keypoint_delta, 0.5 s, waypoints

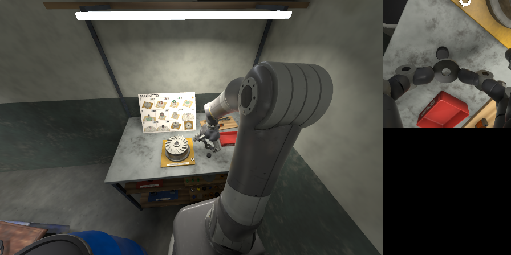R 104 646 484, -1 100 0, -61 0 79, 33, tips 0 -31 158, 30 95 176, 0 26 160, -30 94 176. Camera 752, 0 70 71, 100 0 0

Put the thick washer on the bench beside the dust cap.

R512577499491499510511499488t500504498i500500500m500494498r500500500
